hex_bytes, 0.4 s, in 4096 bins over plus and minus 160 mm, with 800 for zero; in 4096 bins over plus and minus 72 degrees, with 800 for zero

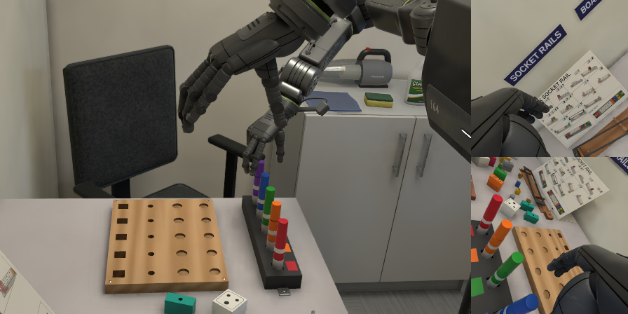R 106 557 1129, 0 100 0, -72 0 -69, 81, tips 13 -8 104, 20 85 105, 5 86 106, -8 34 56, -18 33 50. L 17 233 578, 0 100 0, 99 0 13, 81, tips 13 10 103, 18 -89 104, 3 -90 105, -11 -90 102, -24 -88 86. Base. Camera 720, 3 43 90, 100 -7 0

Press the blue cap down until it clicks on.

8137F18BD8058016457B67F68D48027FF7427FF7FF74C7FF800800800800800800800800800800800800000800800800800800800800800800800800800800800800800800800
